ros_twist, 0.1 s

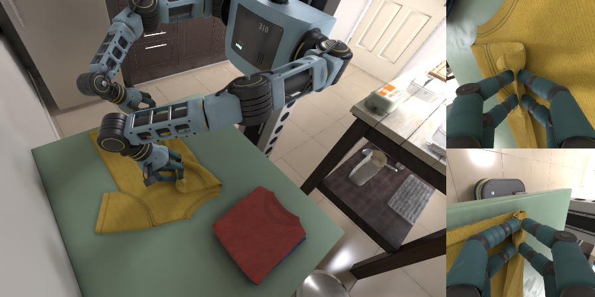R 426 -139 33, -70 0 -72, -72 0 70, 0, tips 19 -7 131, 19 8 132, -19 3 131, -19 -13 130. L 496 149 36, -51 25 -82, 74 -37 -57, 0, tips 19 2 131, 19 -14 131, -19 -8 132, -19 7 132. Base. Camera 673 471 596, -49 -43 -76, -77 62 14

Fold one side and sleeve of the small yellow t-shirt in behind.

right_twist: {linear: {x: 0.000, y: 0.000, z: 0.000}, angular: {x: 0.00, y: 0.00, z: 0.00}}
right_gripper: {position: 0.000}
right_thumb: {thumb_x: 0.000, thumb_y: 0.000, thumb_z: 0.000}
right_index: {index_x: 0.000, index_y: 0.000, index_z: 0.000}
right_middle: {middle_x: 0.000, middle_y: 0.000, middle_z: 0.000}
right_ring: {ring_x: 0.000, ring_y: 0.000, ring_z: 0.000}
left_twist: {linear: {x: -0.001, y: -0.005, z: -0.002}, angular: {x: 0.00, y: 0.00, z: 0.00}}
left_gripper: {position: 0.000}
left_thumb: {thumb_x: 0.000, thumb_y: 0.000, thumb_z: 0.000}
left_index: {index_x: 0.000, index_y: 0.000, index_z: 0.000}
left_middle: {middle_x: 0.000, middle_y: 0.000, middle_z: 0.000}
left_ring: {ring_x: 0.000, ring_y: 0.000, ring_z: 0.000}
cmd_vel: {linear: {x: 0.000, y: 0.000}, angular: {z: 0.00}}
